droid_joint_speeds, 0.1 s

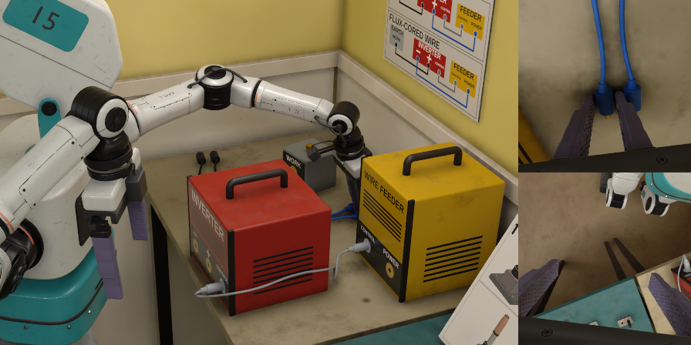R joints 158 58 -108 111 -40 108 -122, 285 -248 329, 4 10 -99, -2 99 10, 128. L joints 101 52 -112 62 -87 70 -140, 604 483 22, 21 12 -97, -49 87 1, 30. Torso joints 320. Base. Camera 678 -1289 1066, -16 87 -47, 98 18 0

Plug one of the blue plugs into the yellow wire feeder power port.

[0.00, -0.01, 0.00, 0.00, 0.00, 0.00, 0.00, 0.00, -0.02, -0.01, 0.00, -0.01, 0.00, -0.02, 0.00, 0.76, 0.000, 0.000, 0.000, 0.00]
